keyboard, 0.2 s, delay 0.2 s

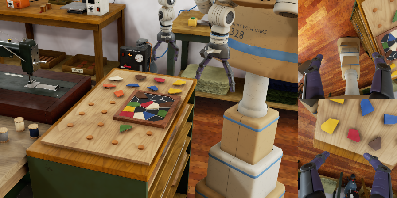R 97 716 1895, 0 100 1, -100 0 -1, 91, tips 0 -56 146, 0 51 147. L 240 549 1220, 0 100 0, -71 0 71, 126, tips 0 75 146, 0 -74 147. Base. Camera 853, 1 45 89, 100 -1 0

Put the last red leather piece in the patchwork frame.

R> a3 f10 s5 q10 x29 thumb 0 6 0 index 0 -6 0
